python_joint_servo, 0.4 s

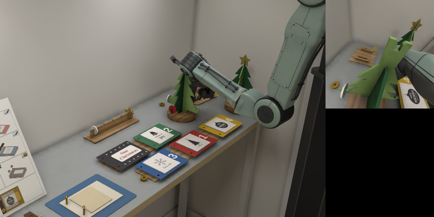R joints 66 4 100 -42 -90 99, 143 -503 64, 4 -34 -94, -96 -27 5, 6, tips 19 38 149, 21 74 150, 8 52 89, -13 48 79. Torso joints 725. Camera 979 1017 862, -37 -82 -44, -92 39 5
arm.servo_j([1.152, 0.075, 1.752, -0.740, -1.578, 1.721])
arm.gripper.move(0.006)
arm.move_thumb(0.019, 0.038, 0.149)
arm.move_index(0.021, 0.074, 0.150)
arm.move_middle(0.008, 0.052, 0.089)
arm.move_ring(-0.013, 0.048, 0.079)
torso.move(0.725)

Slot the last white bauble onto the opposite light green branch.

arm.servo_j([1.169, 0.008, 1.925, -0.738, -1.646, 1.637])
